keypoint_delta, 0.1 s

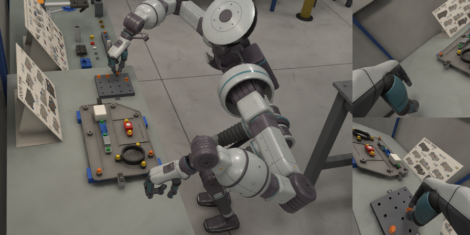R -176 1254 1849, 0 100 0, -73 0 -68, 1, tips 21 43 153, 24 74 155, 9 54 81. L 61 1153 971, -1 100 1, 99 1 12, 29, tips 22 -24 153, 22 -93 155, 9 -54 92. Base. Camera 1348, 6 64 77, 100 -10 0

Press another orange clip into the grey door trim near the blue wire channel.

R493463462498500497504500503t501507498i501493498m500501498 L500501500t500500500i500500499m500500500 B500500500
